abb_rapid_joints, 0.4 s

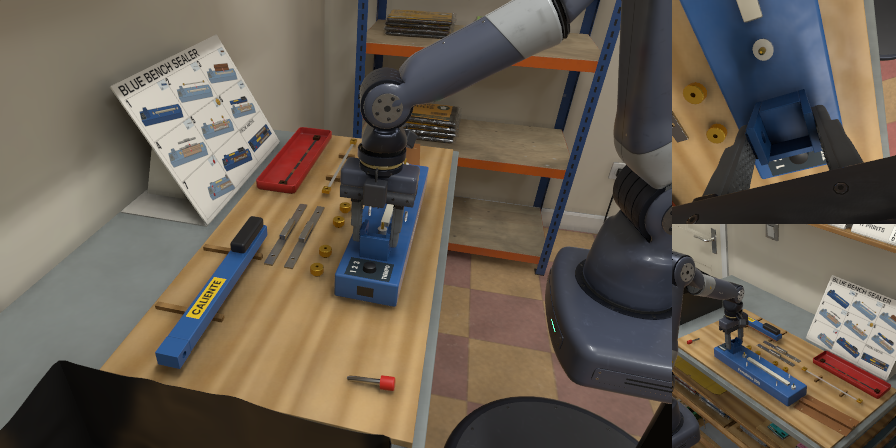R joints -13 29 91 0 60 -77, 477 93 957, 0 0 -100, -100 1 0, 49. Torso joints 488. Base. Camera 380 760 1408, 20 -82 -54, -97 -25 2
MoveAbsJ [-12.7,29.2,91.1,-0.1,59.7,-76.7], vmax, fine, tool0;
g_MoveTo 48.9;
Set_torso [488.1];
Set_base [0.0,0.0,0.0];

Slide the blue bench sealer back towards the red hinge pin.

MoveAbsJ [-18.4,30.5,88.9,0.4,60.7,-71.9], vmax, fine, tool0;
g_MoveTo 35.7;
Set_base [0.0,-0.4,0.0];
